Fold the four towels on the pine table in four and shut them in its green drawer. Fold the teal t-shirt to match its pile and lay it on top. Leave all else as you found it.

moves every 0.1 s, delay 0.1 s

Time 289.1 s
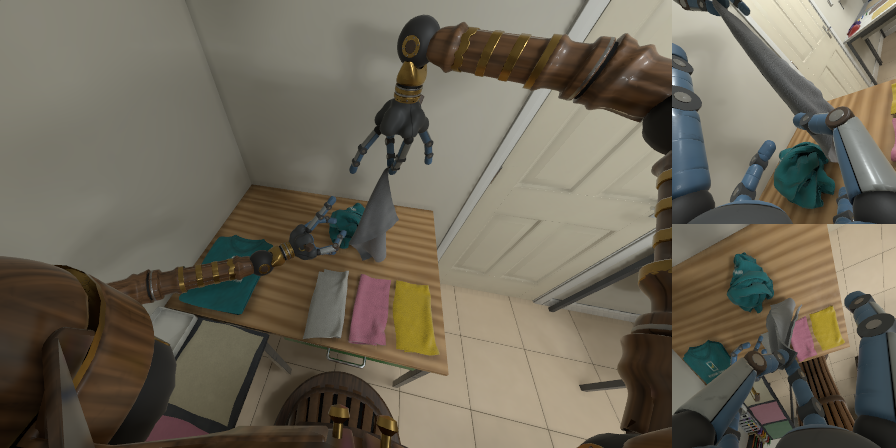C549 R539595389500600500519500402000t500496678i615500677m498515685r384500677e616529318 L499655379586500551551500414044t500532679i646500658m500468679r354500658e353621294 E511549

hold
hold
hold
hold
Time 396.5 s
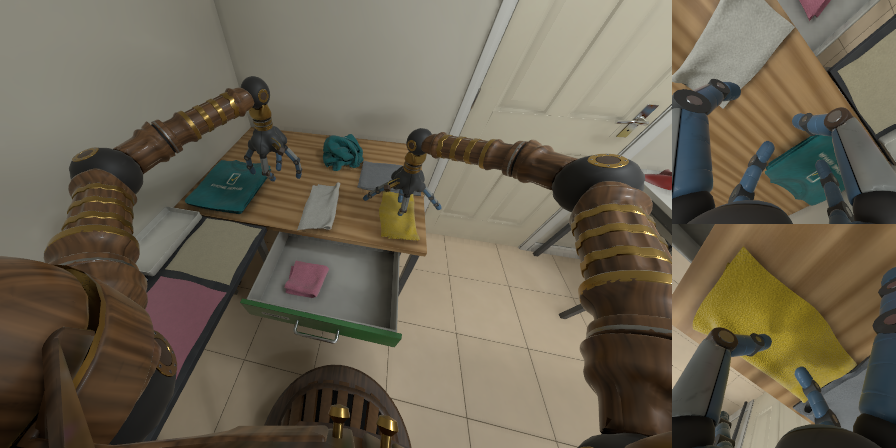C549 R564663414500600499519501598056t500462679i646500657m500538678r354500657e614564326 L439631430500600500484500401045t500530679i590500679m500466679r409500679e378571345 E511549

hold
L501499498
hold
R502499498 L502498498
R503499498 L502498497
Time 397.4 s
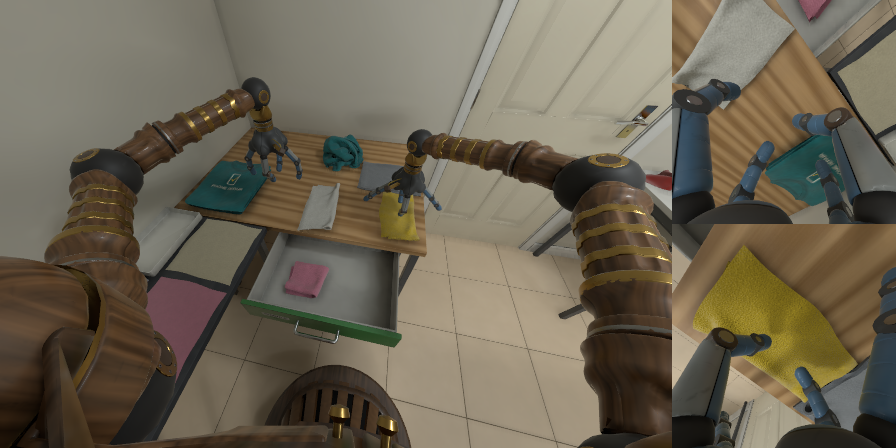C549 R565663414500600499519501598056t500462679i646500657m500538678r354500657e614564326 L440631429500600500484500401045t500530679i590500679m500466679r409500679e378571345 E511549

R502508498500499500500
R502510498
R501511497501499500500
R501510497501499500500
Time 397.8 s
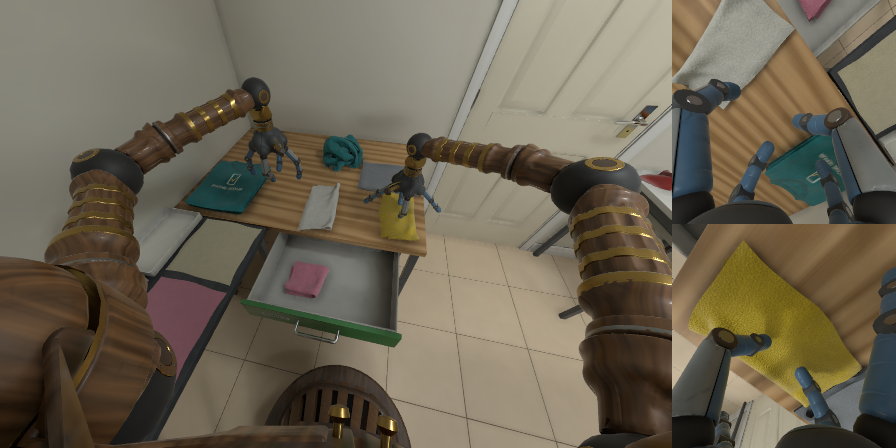C549 R566667414500600499518501598056t500462679i646500657m500538678r354500657e614566326 L440631429500600500484500401045t500530679i590500679m500466679r409500679e378571344 E511549

R502507498500499500500
R502505499500499500500
hold
Rm500500501
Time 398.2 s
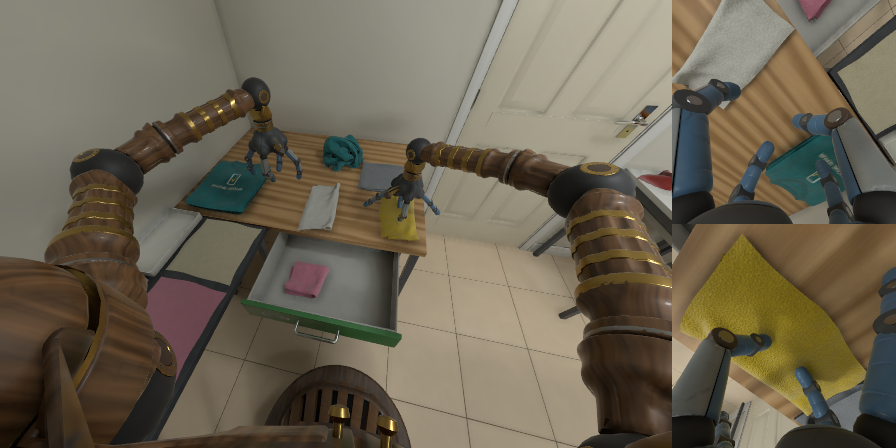C549 R566670414500600500516500599056t500462679i646500657m500537678r354500657e614568326 L440631429500600500484500401045t500530679i590500679m500466679r409500679e378571345 E511549

Rt500502500i499500501m500498500r501500501
Rt500505498i494500505m500493498r507500506
Rt500504501i493500506m500497500
Rt500504501i494500505m500497500r506500505
Rt500504501m500497500
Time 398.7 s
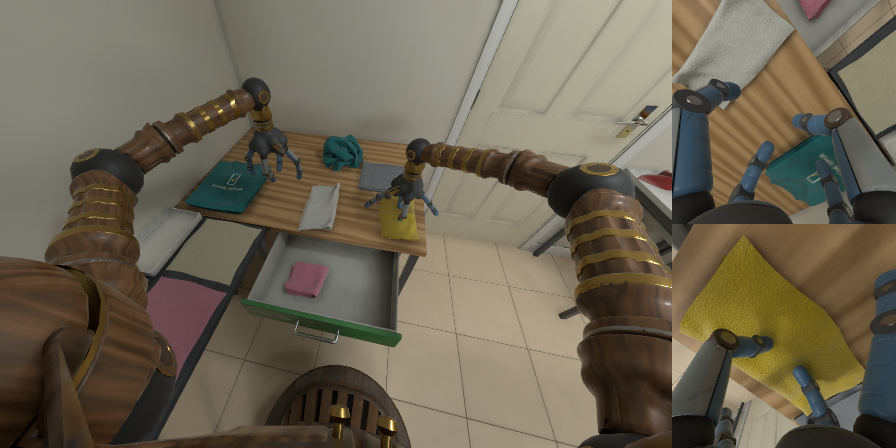C549 R566670414500600500516500599048t500466679i640500662m500534678r360500663e614568326 L440632429500600500484500401045t500530679i590500679m500466679r409500679e378571345 E511549

Rt500505500m500497500
R500502499t500506500m500497501
Rt500504500m500497500
Rm500497500
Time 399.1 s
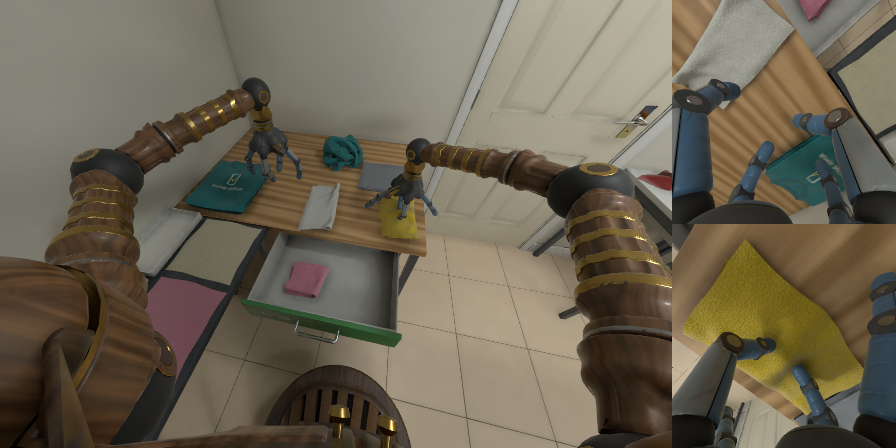C549 R566670414500600500516500599039t500472679i639500663m500531678r361500663e614568326 L440631429500600500484500401045t500530679i590500679m500466679r409500679e378571345 E511549

Rm500497500
Rm500497500
hold
Rm500498501
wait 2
Rt500505500m500497500
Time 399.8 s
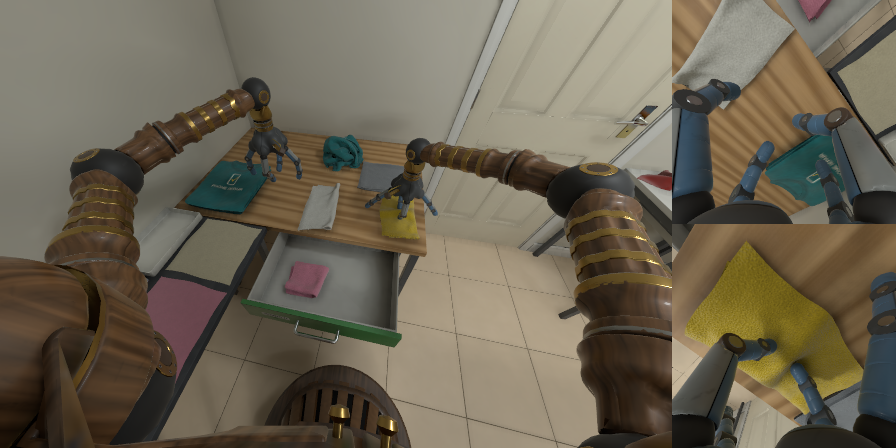C549 R566670414500600500516500599035t500472679i639500663m500527679r361500663e614568326 L440631429500600500484500401045t500530679i590500679m500466679r409500679e378571345 E511549

Rm500497500
Rm500497500
Rt500505500m500497500
Rm500497500
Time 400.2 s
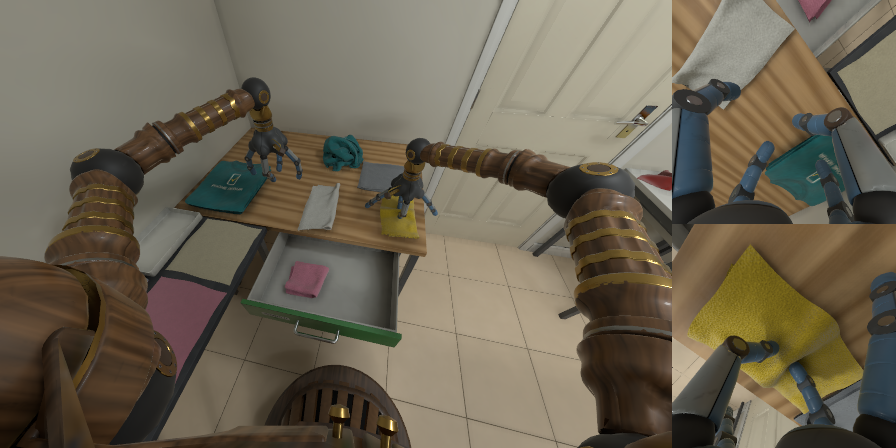C549 R566670414500600500516500599027t500478679i639500663m500524679r361500663e614568326 L440631429500600500484500401045t500530679i590500679m500466679r409500679e378571345 E511549

Rm500497500
Rt500501500m500497500
Rm500497500
hold
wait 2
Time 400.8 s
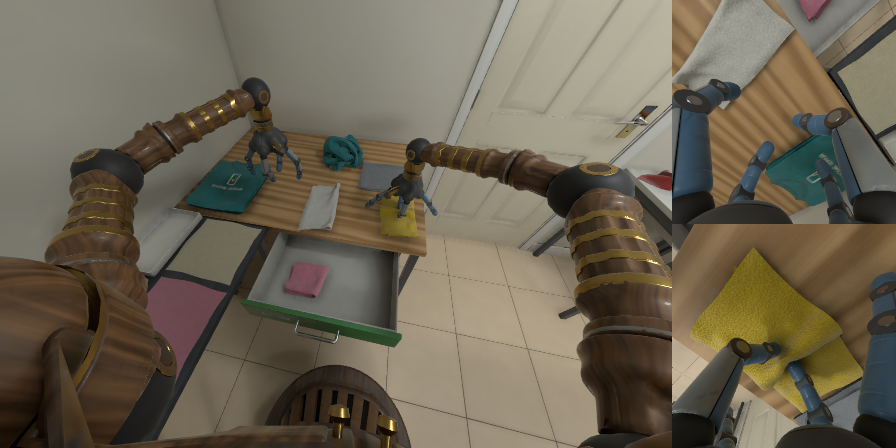C549 R566670414500600500516500599021t500480679i639500663m500521679r361500663e614568326 L440631429500600500484500401045t500530679i590500679m500466679r409500679e378571345 E511549

Rt500505500m500497500
hold
Rt500505500m500497500
Rt500504500m500497500
Rm500497500
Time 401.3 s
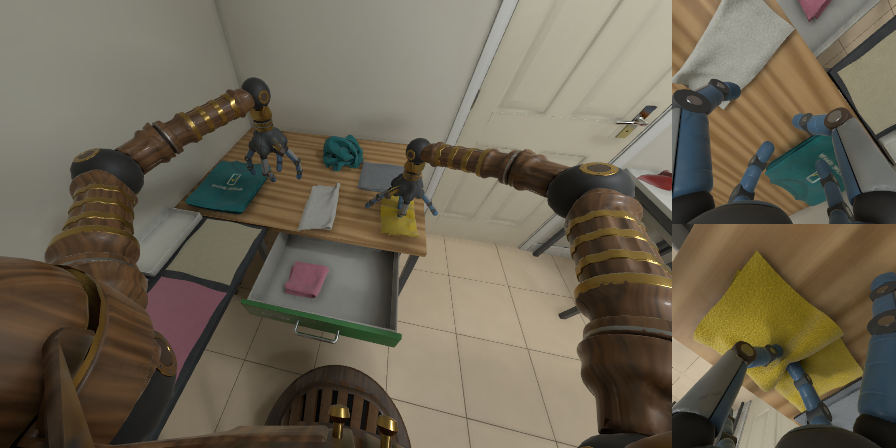C549 R566670414500600500516500599013t500486679i639500663m500519679r361500663e614568326 L440631429500600500484500401045t500530679i590500679m500466679r409500679e378571345 E511549

Rm500497500
Rm500497500
Rm500497500
Rm500497500
Rm500496499
Rm500496499
Rm500495498
Rt500510495m500495498
Rm500492496
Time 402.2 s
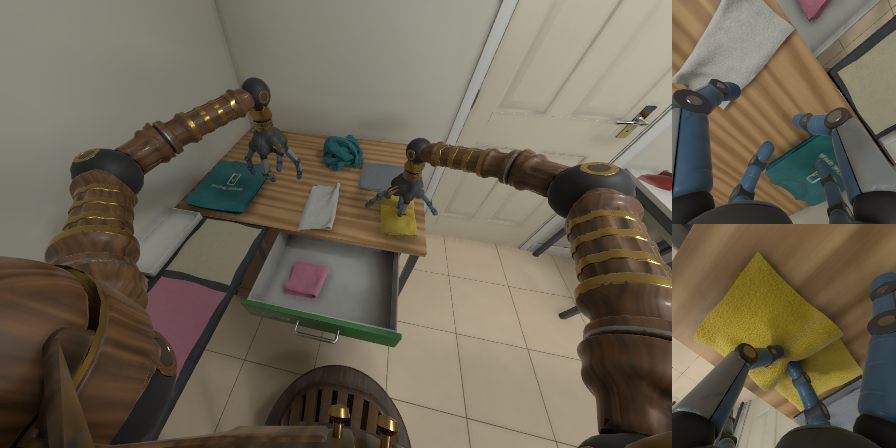C549 R566669414500600500516500599010t500487680i639500663m500516680r361500663e614568326 L440631429500600500484500401045t500530679i590500679m500466679r409500679e378571345 E511549

Rt500510495
Rt500509495
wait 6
R501498498
R501494498
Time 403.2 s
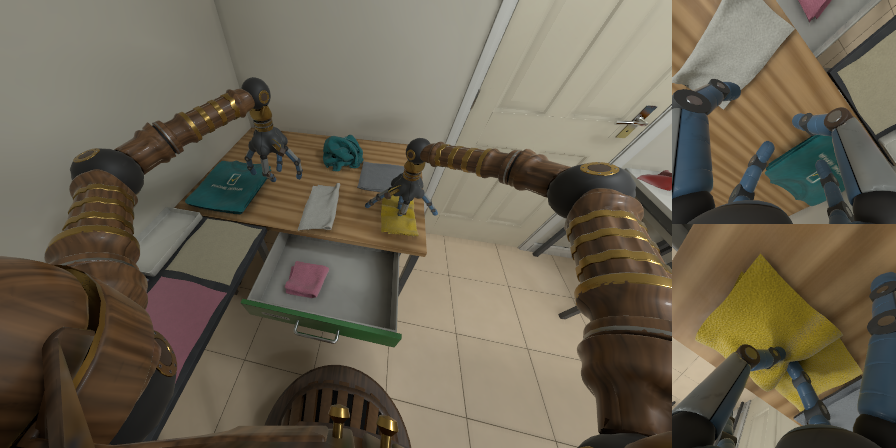C549 R566669414500600500516500599007t500490678i639500663m500516680r361500663e615568326 L440631429500600500484500401045t500530679i590500679m500466679r409500679e378571345 E511549

R500487498e497494502
R500481498e498491502
R501478499m500492496e498491501
R501478498e498491501
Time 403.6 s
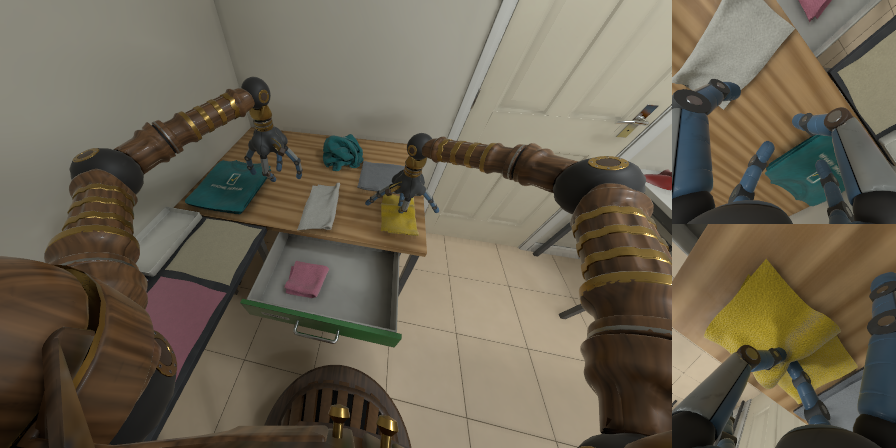C549 R566663414500600500516500599005t500491678i639500663m500517680r361500663e615563325 L440631429500600500484500401045t500530679i590500679m500466679r409500679e378571344 E511549

R501476498e498490501 L501499499
R500474499e498489500
R500472498e498490501
R500470498e498488500
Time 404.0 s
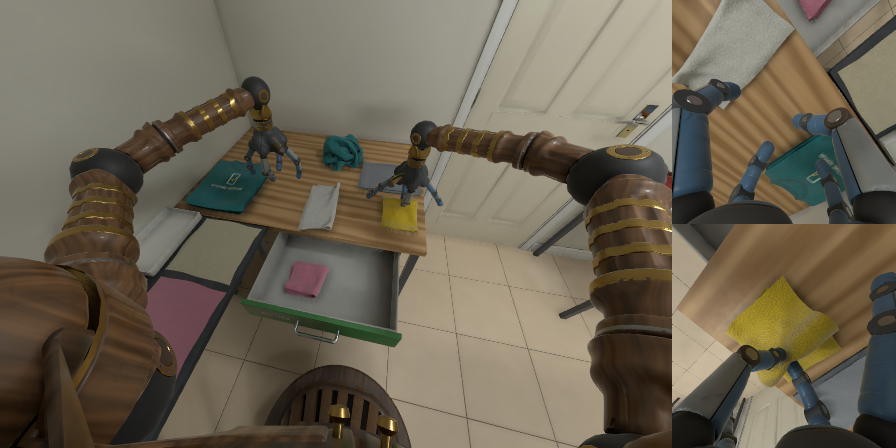C549 R566652413500600500516500599005t500492677i639500663m500517680r361500663e617556324 L440631429500600500484500401045t500530679i590500679m500466679r409500679e378571345 E511549

R500470497e497488501
R500469497e497486500
R500469498
R501470498
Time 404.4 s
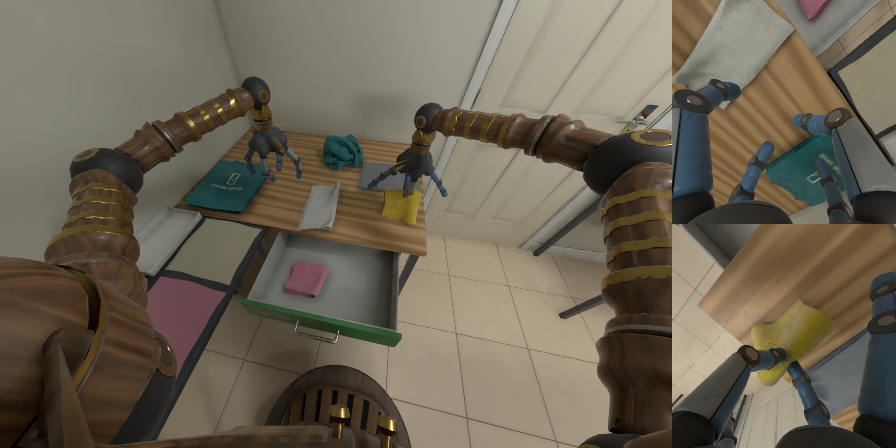C549 R566639413500600500516500599005t500492677i639500663m500517680r361500663e617548323 L440631429500600500484500401045t500530679i590500679m500466679r409500679e378571345 E511549

R501476497
R501482498
R501491499
hold
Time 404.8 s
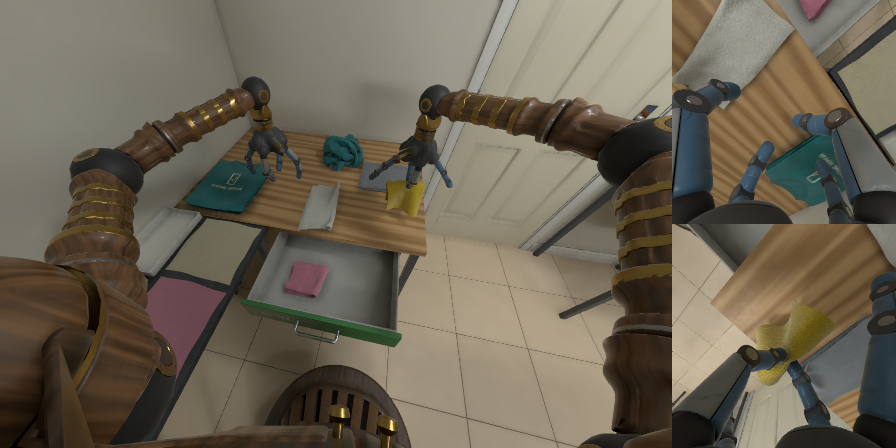C549 R566630412500600500516500599005t500492677i639500663m500517680r361500663e618545322 L440631429500600500484500401045t500530679i590500679m500466679r409500679e378571345 E511549

R500499499
hold
hold
hold
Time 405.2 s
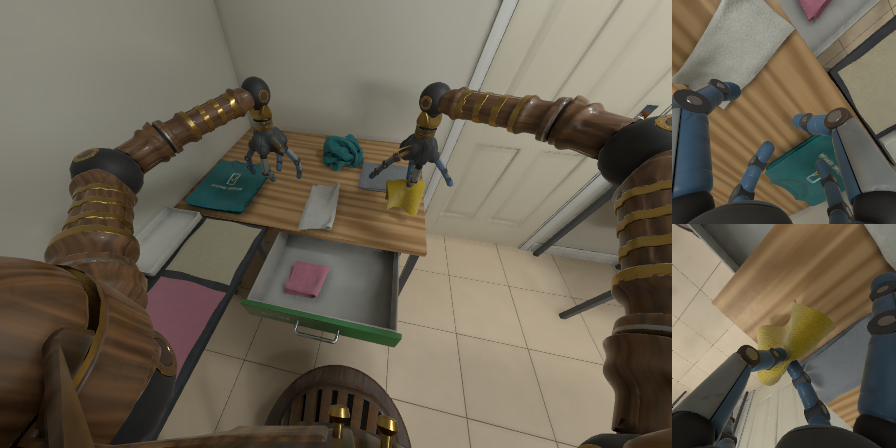C549 R565630413500600500516500599005t500492677i639500663m500517680r361500663e617545322 L440631429500600500484500401045t500530679i590500679m500466679r409500679e378571345 E511549

hold
hold
hold
hold
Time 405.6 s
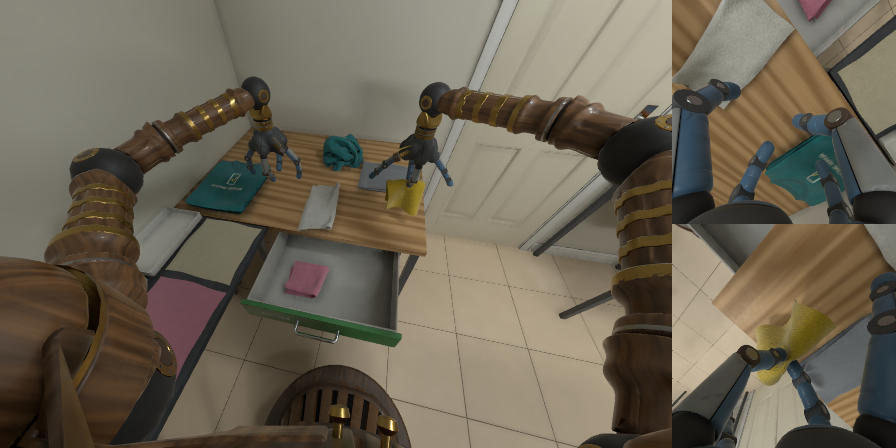C549 R565630413500600500516500599005t500492677i639500663m500517680r361500663e617545322 L440631429500600500484500401045t500530679i590500679m500466679r409500679e378571345 E511549

hold
hold
hold
hold
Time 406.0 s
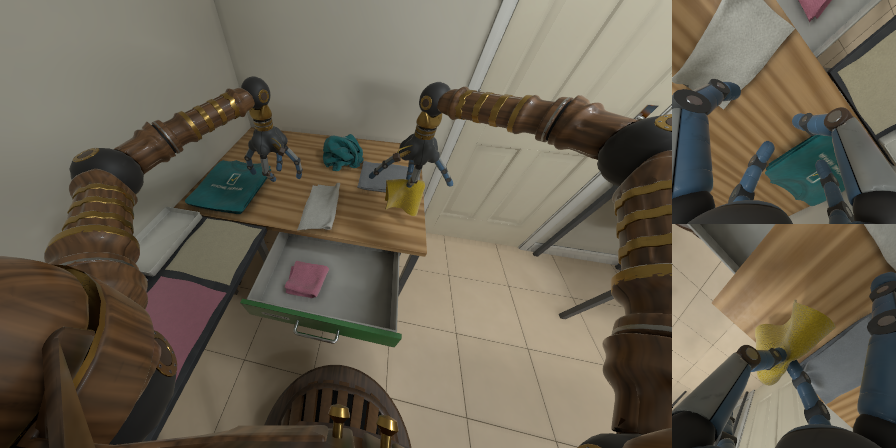C549 R565630413500600500516500599005t500492677i639500663m500517680r361500663e617545322 L440631429500600500484500401045t500530679i590500679m500466679r409500679e378571345 E511549

hold
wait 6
Ri502500498r498500498
Ri500500499
Ri493500505r507500505
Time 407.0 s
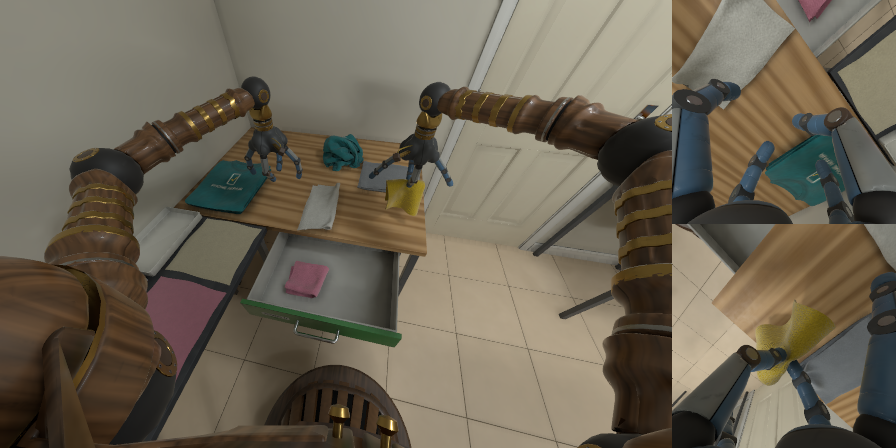C549 R565630413500600500516500599005t500492677i640500663m500517680r360500663e617545322 L440631429500600500484500401045t500530679i590500679m500466679r409500679e378571345 E511549

Ri493500505r507500505
Ri493500505r507500505
Ri493500505r507500505
Ri493500505r507500505
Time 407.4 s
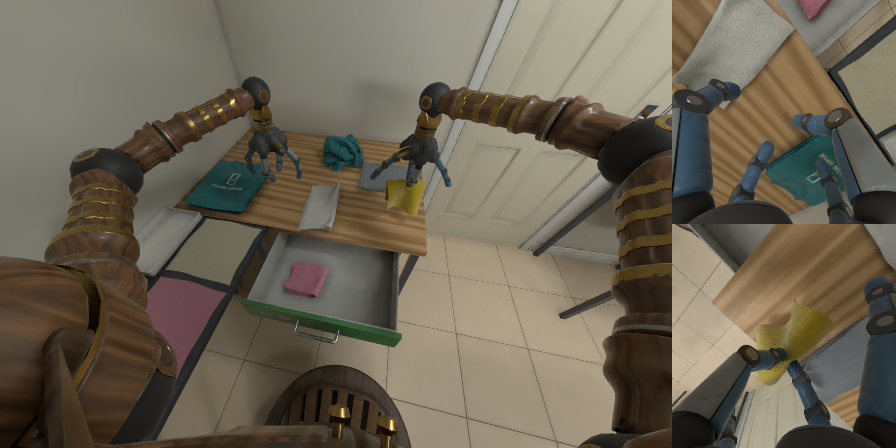C549 R565630413500600500516500599005t500492677i632500668m500517680r367500667e617545322 L440631429500600500484500401045t500530679i590500679m500466679r409500679e378571345 E511549

Ri492500505r508500505
Ri492500504r508500504
Ri494500503r506500503
Ri495500503r506500503
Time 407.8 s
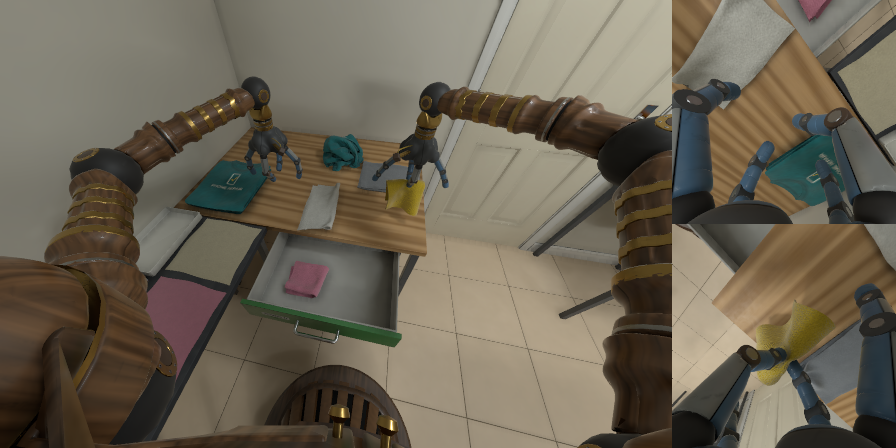C549 R565630413500600500516500599005t500492677i623500673m500517680r377500673e617545322 L440631429500600500484500401045t500530679i590500679m500466679r409500679e378571345 E511549

Ri495500502r506500503
hold
R499499497r504500502
R493500493500497500500i497500501r503500501
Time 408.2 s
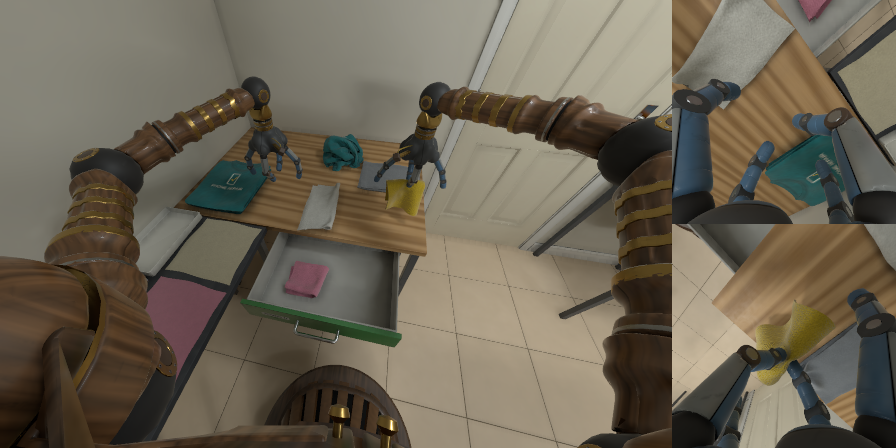C549 R565630412500600500516500599005t500492677i617500676m500517680r382500676e617545322 L440631429500600500484500401045t500530679i590500679m500466679r409500679e378571345 E511549

R485500489500494500500i496500501e495500503
R474499483500490500500e494498503
R466499478500487500500i496500501r502500501e492497504
R463499475500487500500i496500501r502500501
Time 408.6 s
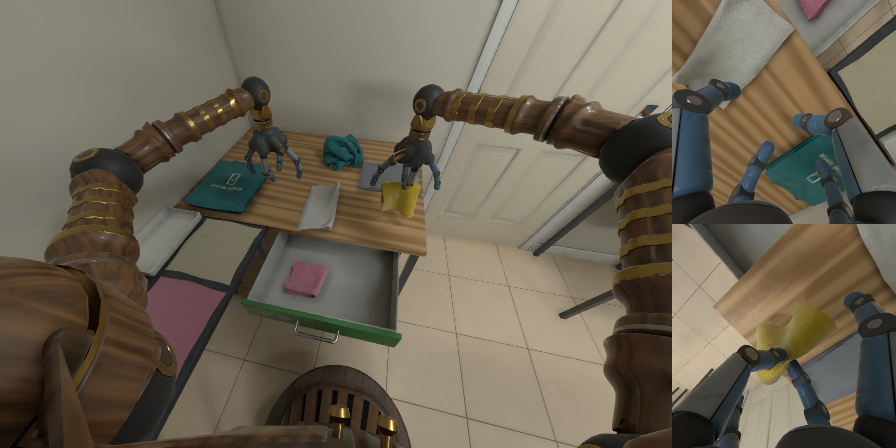C549 R556630407500600500505500600005t500492677i613500677m499517680r385500677e616543322 L440631429500600500484500401045t500530679i590500679m500466679r409500679e378571345 E511549

R463500475500487500500i496500501
R463500476500486501500i496500501r501500500
R464500476499486501500i496500501e488501507
R464500476499486501500r501500500e486500508
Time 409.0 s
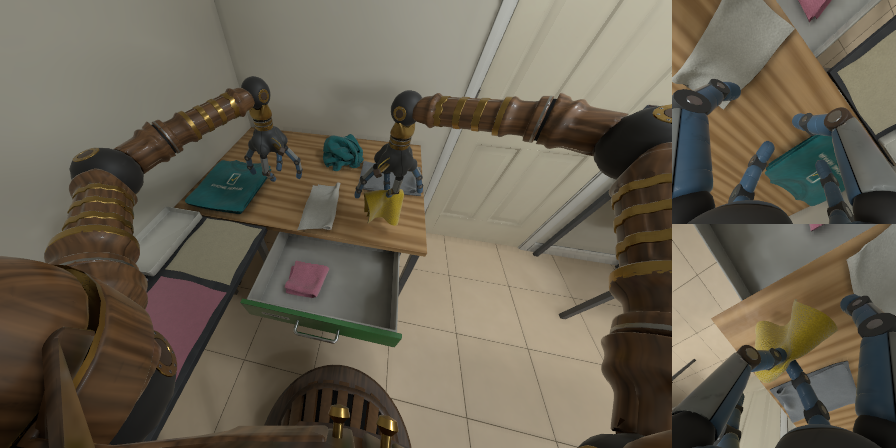C549 R540630397500600500484500599005t500492677i609500678m498517680r387500678e613542324 L440631429500600500484500401045t500530679i590500679m500466679r409500679e378571345 E511549

R463500476499487500500i497500501r502500500e485501508
R463500475500487500500i497500500e484503509
R464499476500486501500r502500500e483503509
R464500476500486501500i498500500r503500501e481504510
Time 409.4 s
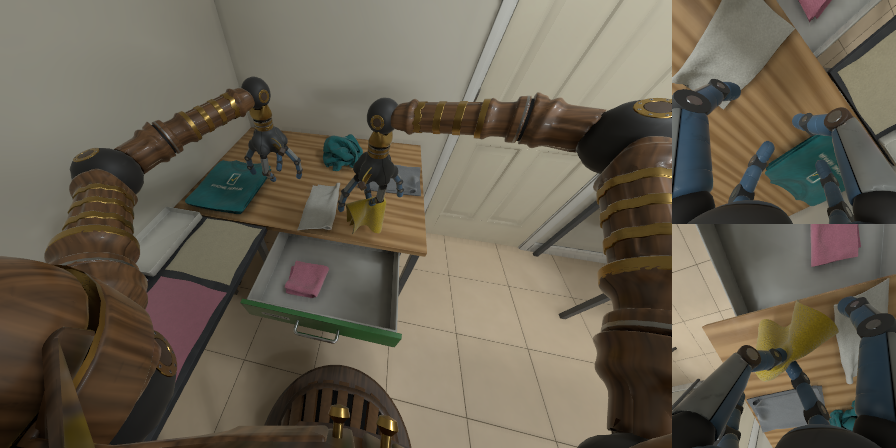C549 R523631387501600500464500593004t500493677i605500679m497517680r389500678e607542327 L440631429500600500484500401045t500530679i590500679m500466679r409500679e378571345 E511549

R464501476499486500500i498500500r503500501e480505510
R464502478499487500500t500506497r503500501e477505511
R464503480500487501500e476507511
R464506483500486501500r502500500e475509511
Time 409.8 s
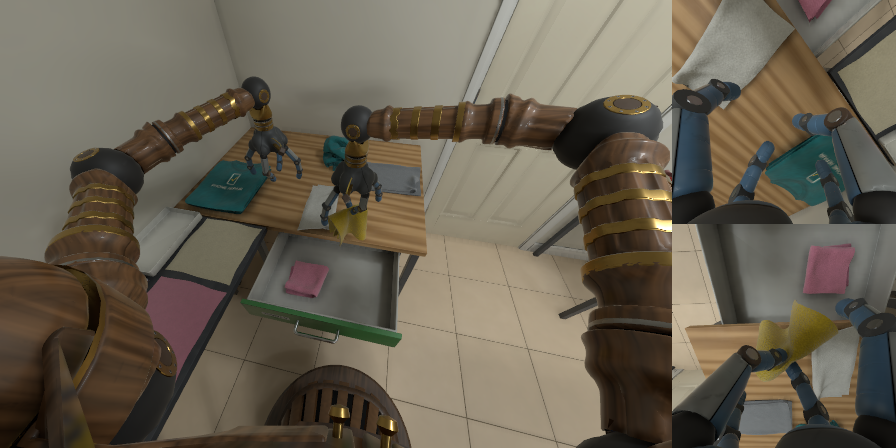C549 R507632377501600500445501584004t500493677i602500679m497517680r392500679e598543332 L440631429500600500484500401045t500530679i590500679m500466679r409500679e379571345 E511549

R465508485500486501500r502500500e473510511
R466509487500487501500r502500500
R466509489500487500500r503500500
R466509489500486500500
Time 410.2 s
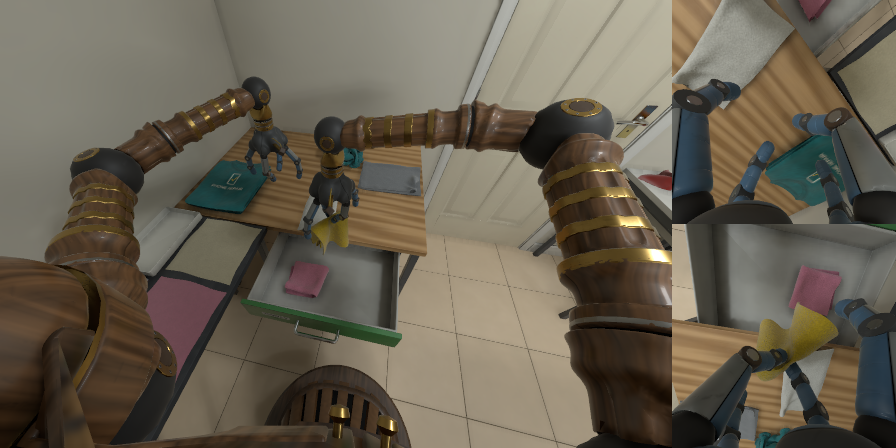C549 R491636372500600499429500571003t500493677i602500679m496517680r395500679e586546336 L440631429500600500484500401045t500530679i590500679m500466679r409500679e379571345 E511549

R465510488500486501500r503500500e469510508
R465510488501486501500r503500500
R466510488501487501500r503500500
R466510488500487500500r503500500
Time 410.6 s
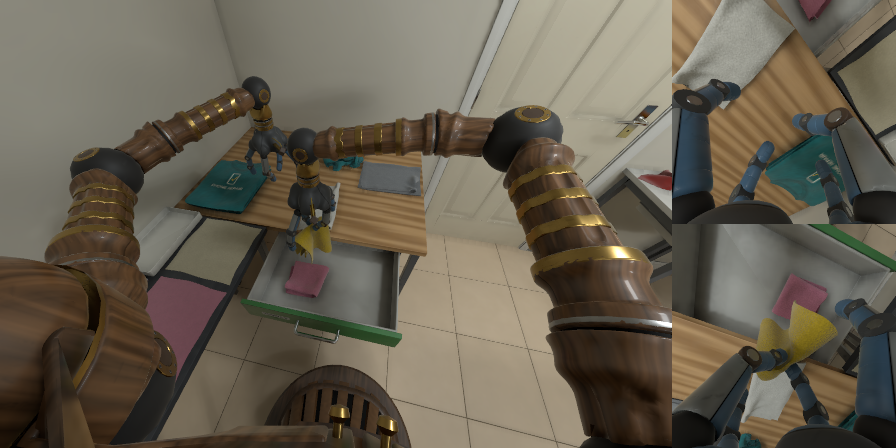C549 R476640367500600500416500554003t500494677i602500679m496517680r399500679e573551339 L440631429500600500484500401045t500530679i590500679m500466679r409500679e379571345 E511549

R466510488500486500500r504500500e466510504
R466510488501486501500
R469511489501487501500r504500500
R473513491500490501500r504500500
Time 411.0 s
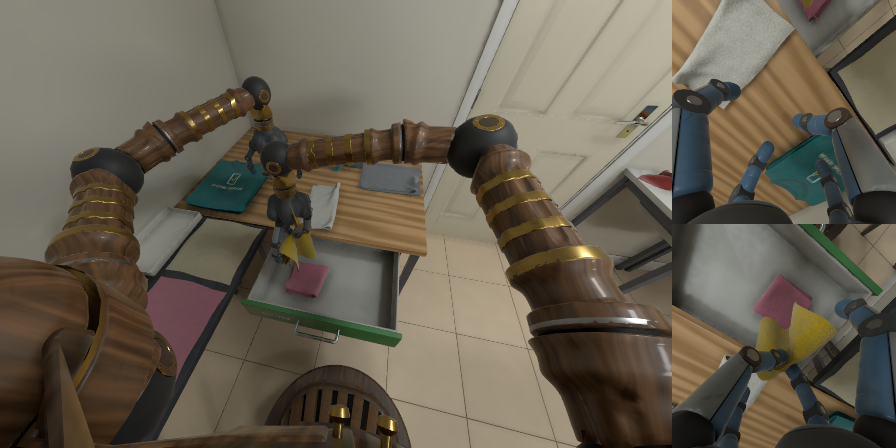C549 R461645362500600499406500535003t500494677i602500679m496516680r404500679e559555340 L440631429500600500484500401045t500530679i590500679m500466679r409500679e379571345 E511549

R478515494500493501500
R484518495r504500500e480512500
R488519496501499500500
R490520497r503500500
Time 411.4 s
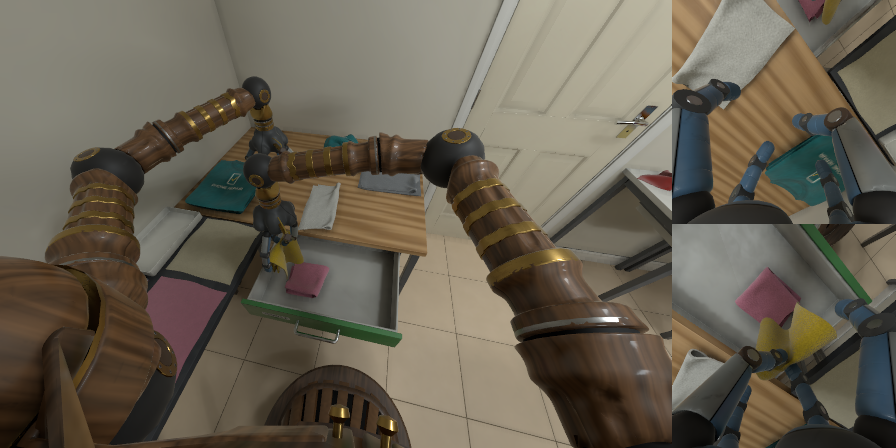C549 R451653360500600499404501527003t500494677i602500679m496516680r408500679e550560340 L440631429500600500484500401045t500530679i590500679m500466679r409500679e379571345 E511549

R492521498r503500500
R493516498r503500500
R496511498r503500500
R498505499
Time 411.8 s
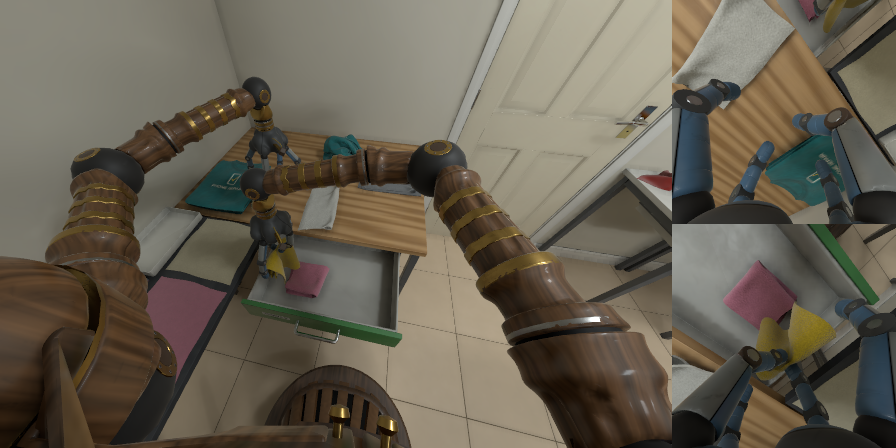C549 R448662360501600499404501527003t500494677i602500679m496516680r411500679e547566340 L440631429500600500484500401045t500530679i590500679m500466679r409500679e379571345 E511549

hold
hold
hold
hold
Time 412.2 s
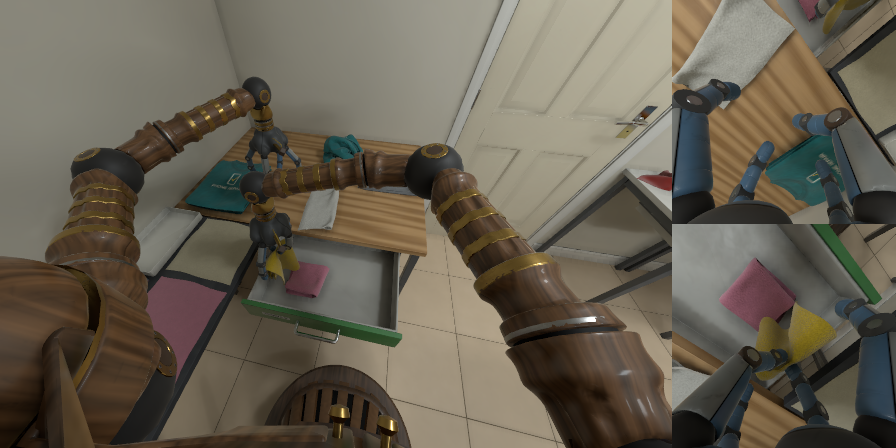C549 R447663360500600500404500527003t500494677i602500679m496516680r412500679e547566340 L440631429500600500484500401045t500530679i590500679m500466679r409500679e379571345 E511549

hold
hold
hold
hold
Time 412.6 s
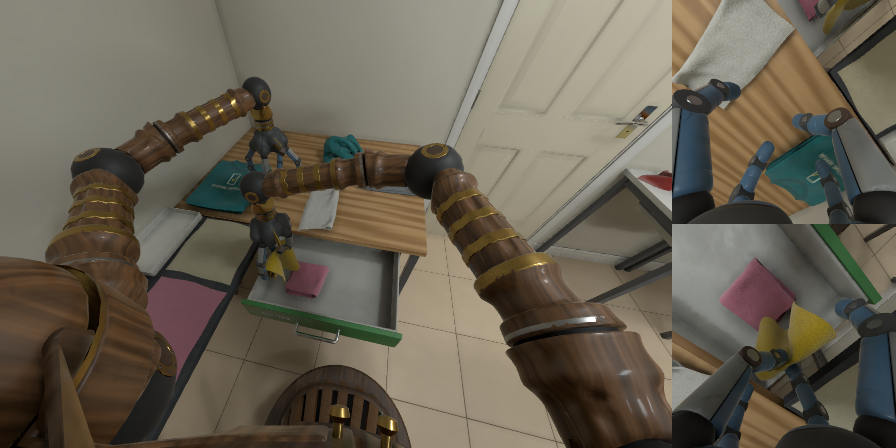C549 R447663360500600500404500527003t500494677i602500679m496516680r412500679e547566340 L440631429500600500484500401045t500530679i590500679m500466679r409500679e379571345 E511549

R502503498501500501500
R503507498501500502500e506503500
R505512498501500504500
R508514498501500505500
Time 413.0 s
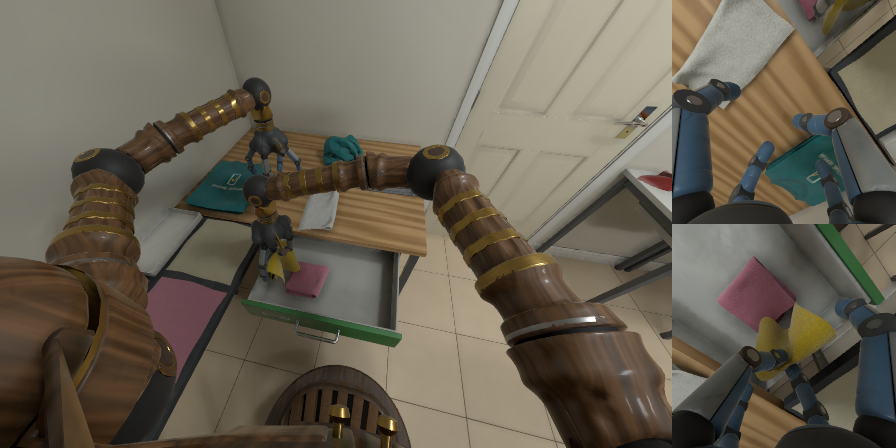C549 R448667360497600501404497527003t500494677i602500679m496516680r412500679e549568340 L440632429500600500484500401045t500530679i590500679m500466679r409500679e379571345 E511549

R512515497502500507500
R514511496503500509500
R517509495502500509500e534509500
R518509495502500508500e532508499
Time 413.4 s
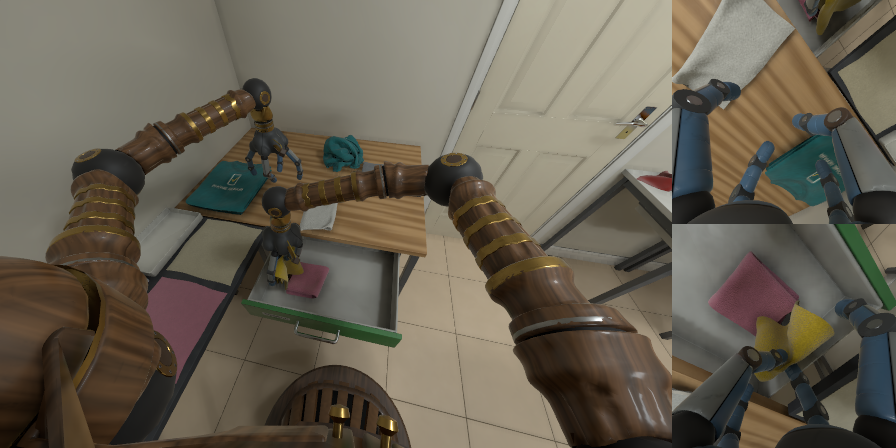C549 R453672359486599504405485526003t500494676i602500679m496516680r412500679e562572341 L440632429500600500484500401045t500530679i590500679m500466679r409500679e379571345 E511549

R518508495502500508500e534510497
R518507495501500507500e533511496
R519508495501500507500e532512495
R518509495502500507500e531513494
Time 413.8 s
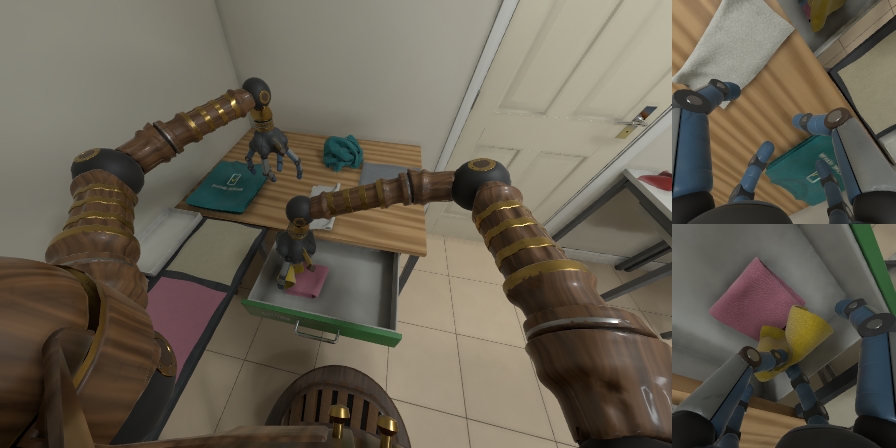C549 R461675357475597507407474526002t500494676i602500679m496517680r412500679e577575339 L440631429500600500484500401045t500530679i590500679m500466679r409500679e379571345 E511549

R517509495502500507500e527510494
R517510495501500506500e525513493
R516510495501500506500
R516511495502500506500
